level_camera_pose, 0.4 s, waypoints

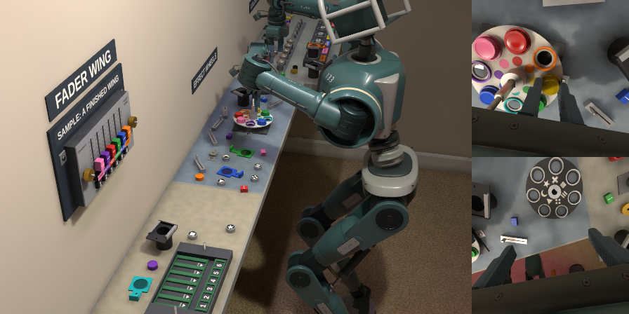R 149 867 2145, 1 100 0, 36 0 93, 110. L 69 980 1925, -2 100 -3, 24 3 97, 24. Base. Camera 1885, 0 53 85, 100 0 0
R537717786501600500536500593110 L517745731498600497524503597024 B500500500

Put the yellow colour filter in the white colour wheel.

L518747731498600495524505597015
